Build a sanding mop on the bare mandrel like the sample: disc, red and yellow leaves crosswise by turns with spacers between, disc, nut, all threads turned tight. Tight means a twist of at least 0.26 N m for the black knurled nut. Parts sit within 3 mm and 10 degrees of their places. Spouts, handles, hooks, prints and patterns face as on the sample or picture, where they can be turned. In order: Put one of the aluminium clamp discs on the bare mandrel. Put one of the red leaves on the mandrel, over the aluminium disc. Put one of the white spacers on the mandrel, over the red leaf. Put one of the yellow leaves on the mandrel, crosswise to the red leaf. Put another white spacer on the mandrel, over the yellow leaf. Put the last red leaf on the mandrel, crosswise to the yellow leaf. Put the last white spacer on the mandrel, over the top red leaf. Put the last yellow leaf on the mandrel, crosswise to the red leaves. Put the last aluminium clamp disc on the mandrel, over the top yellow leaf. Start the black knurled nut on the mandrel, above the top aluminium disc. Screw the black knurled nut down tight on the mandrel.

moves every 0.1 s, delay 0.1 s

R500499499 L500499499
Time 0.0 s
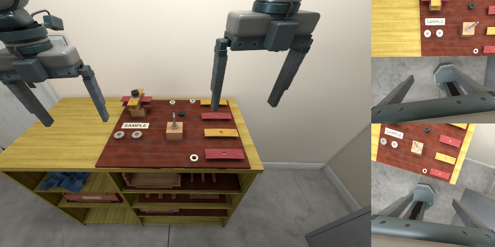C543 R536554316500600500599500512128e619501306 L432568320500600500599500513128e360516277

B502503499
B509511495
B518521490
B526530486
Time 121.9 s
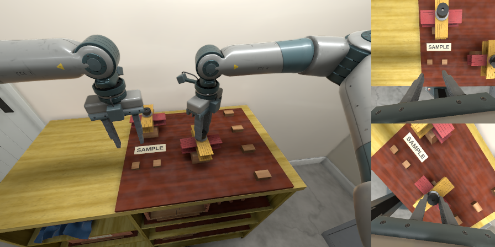C543 R518606342500600500571500571036e602532331 L458596325500600500597500526059e377530302

R500499499500573500500
R500499499500573500500
R500499499500573500500e498489498
R501499499500573500500
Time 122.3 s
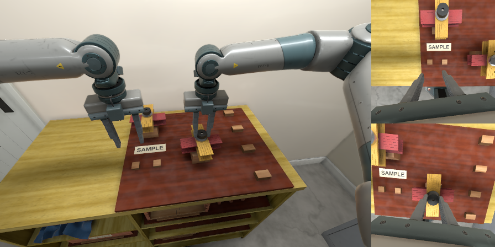C543 R518606342500600500600500497036e601529330 L458596325500600500597500526059e377530302

R501499499501574500500e498487497
R501499499501574500500
R501499499501573500500e496486497
R500499499500573500500
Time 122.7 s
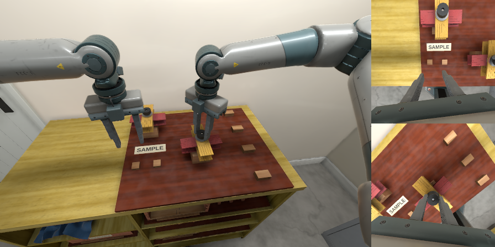C543 R518606342500600500573500431036e601525329 L458596325500600500597500526059e377530302

R501499499500573500500
R501499499500573500500e495485496
R501499499500573499500
R501499499500574499500
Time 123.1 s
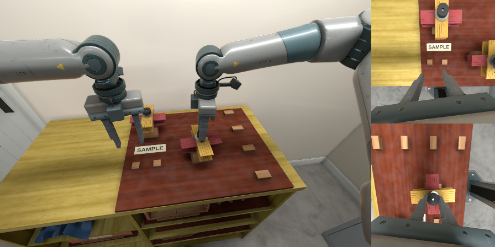C543 R518606342499600500488499401036e600521328 L458597325500600500597500526059e377530301

R501499499500574499500e492484496
R501499499500574499500
R501499499500573499500
R501499499500573499500e490483496
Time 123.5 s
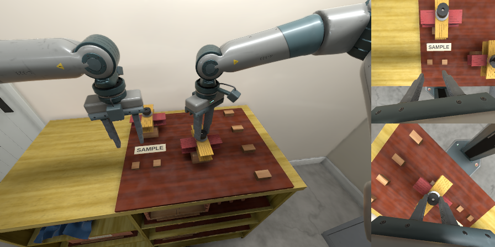C543 R518606342499600500418499442036e599515326 L458596325500600500597500526059e377530301

R501499499500573499500
R501498498500574499500
R501498498500574499500e488479494
R501498498500574499500
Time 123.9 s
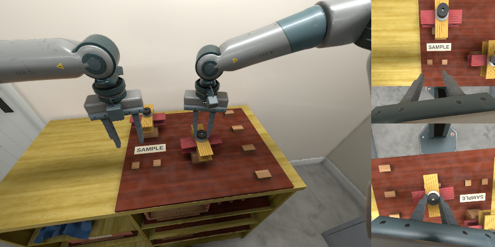C543 R518606342499600500402500521036e596509324 L458596325500600500597500526059e377530301

R500498498500574499500
R500498499500570499500e485478492
R500498499500551500500
R500498499500530500500
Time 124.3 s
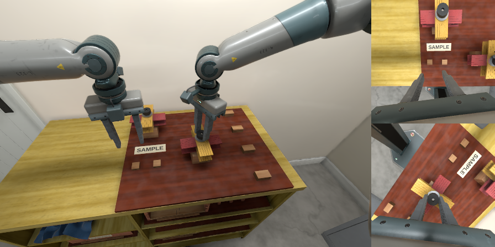C543 R518606342500600500448500586036e592502322 L458597325500600500597500526059e377530301

hold
hold
hold
hold
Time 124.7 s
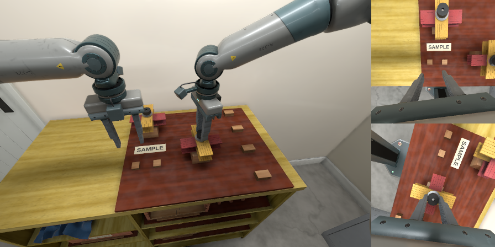C543 R518606342500600500469500595036e591499321 L458596325500600500597500526059e377530301

R500498499500504500534
hold
hold
hold
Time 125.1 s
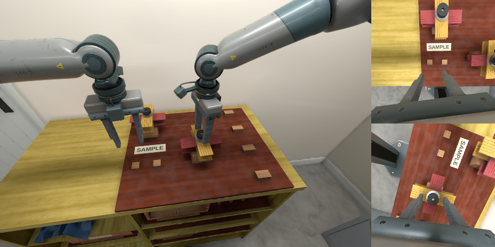C543 R518606342500600500470500596066e591499321 L458596325500600500597500526059e377530301

R501497499
R501491499500500500500
R504480499
R508467498
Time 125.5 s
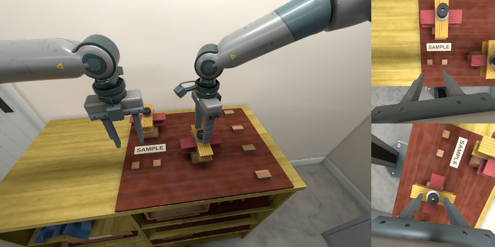C543 R518606342500600500472500596070e591499320 L458596325500600500597500526059e377530301

R517458498
R527453498
R538457498
R546463498
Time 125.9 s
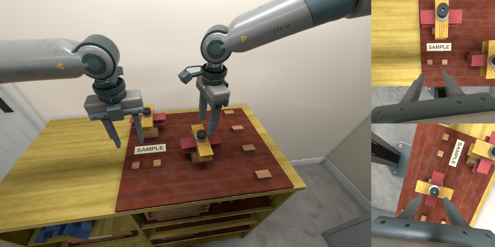C543 R521595342500600500472500596070e598495315 L458596325500600500597500526059e377530301

R547472498
R543480498
R535487498
R525492498
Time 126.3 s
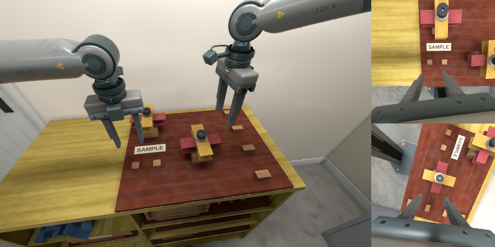C543 R537583342499600500472499596070e612494306 L458596325500600500597500526059e377530302

R516495498e510501493
hold
hold
hold
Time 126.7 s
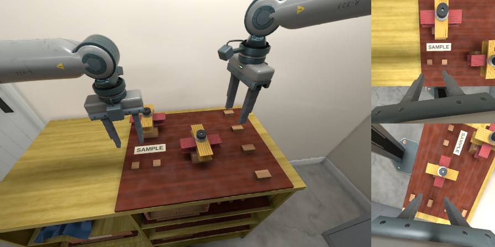C543 R544581341500600500472500596070e617495302 L458596325500600500597500526059e377530302

R500500499
hold
hold
hold
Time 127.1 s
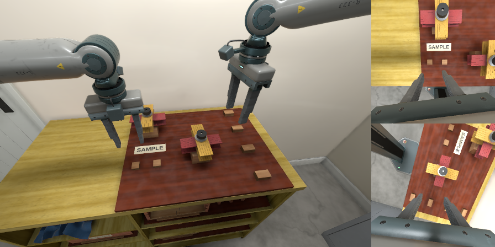C543 R544581341500600500472500596070e617495302 L458596325500600500597500526059e377530302

hold
R500500499
hold
hold
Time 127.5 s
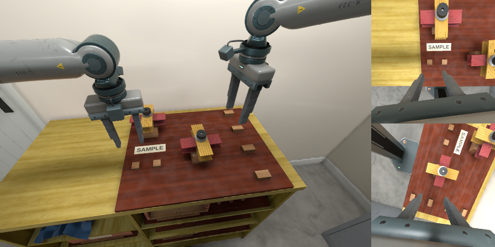C543 R544581342500600500472500596070e617495302 L458596325500600500597500526059e377530302

hold
hold
hold
hold
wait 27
done
